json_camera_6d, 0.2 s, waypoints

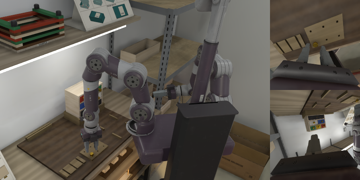R 122 25 1603, -98 13 13, -5 50 -87, 0. L -222 295 1352, -8 86 51, 89 -16 42, 36. Base. Camera 1042, 8 -86 -51
{"right": {"position": [0.122, 0.025, 1.603], "rotation": [0.177, 0.859, 0.481, -0.054, 0.496, -0.866], "gripper": 0.000}, "left": {"position": [-0.222, 0.295, 1.352], "rotation": [-0.439, -0.492, 0.752, 0.895, -0.162, 0.417], "gripper": 0.036}, "base": [0.000, 0.000, 0.000]}

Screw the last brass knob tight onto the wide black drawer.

{"right": {"position": [0.122, 0.025, 1.603], "rotation": [0.177, 0.859, 0.481, -0.054, 0.497, -0.866], "gripper": 0.000}, "left": {"position": [-0.222, 0.296, 1.352], "rotation": [-0.439, -0.491, 0.753, 0.894, -0.161, 0.417], "gripper": 0.036}, "base": [0.000, 0.000, 0.000]}
